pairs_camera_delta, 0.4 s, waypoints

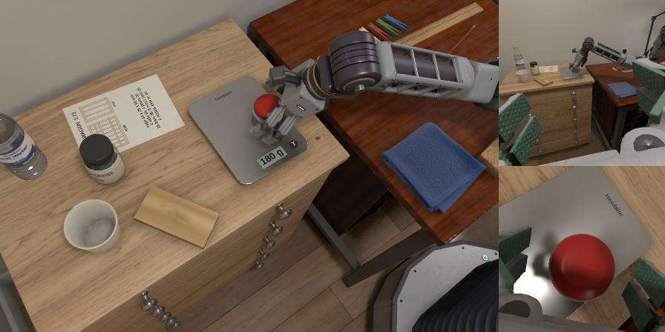R 36 -111 813, -56 22 80, 28 -86 43, 112. L 382 449 265, -35 -80 49, 91 -42 -4, 112. Camera 1536, 7 -43 -90

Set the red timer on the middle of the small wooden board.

R: position x=-1 y=+0 z=+1 rotation rx=+0.0 ry=+0.2 rz=+0.0 grip=-40 | L: position x=+0 y=+0 z=+0 rotation rx=+0.0 ry=-0.1 rz=+0.0
